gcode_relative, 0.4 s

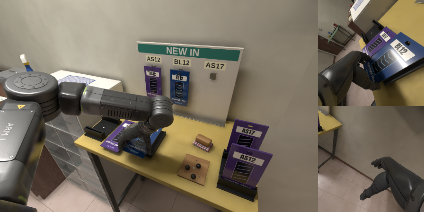R 334 -499 257, 0 0 -100, 100 0 0, 96, tips 15 -12 123, 21 106 124, 4 106 125, -13 107 122, -28 104 102. L 446 303 47, -8 0 -100, -1 -100 0, 85, tips 15 1 125, 21 -98 126, 4 -98 126, -12 -98 122, -28 -95 107. Base. Head 26 29. Camera 123 38 501, 74 38 -55, 43 -90 -4

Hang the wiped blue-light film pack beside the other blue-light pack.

T1 G91 G1 X-0.7 Y0.1 Z0.2
T2 G91 G1 X3.1 Y-0.2 Z25.2 A0.1 B-6.2 C0.0 S70.1
T2 M100 (thumb) -0.9 -0.2 0.0
T2 M100 (ring) 0.4 -1.0 0.4
